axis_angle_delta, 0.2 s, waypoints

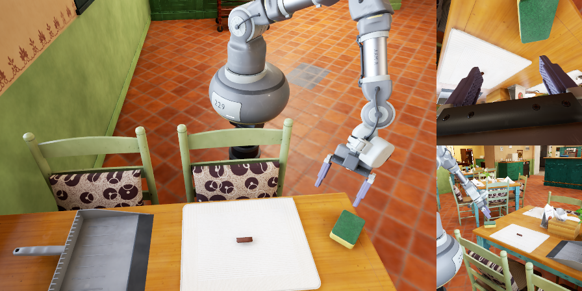R 290 509 131, 51 1 -86, -3 100 0, 94. Camera 844 577 726, -55 -49 -67, -66 75 -2

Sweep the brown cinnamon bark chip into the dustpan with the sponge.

position: -1.7 5.4 -3.4; rotation: 0.14 -0.96 0.24 1.8
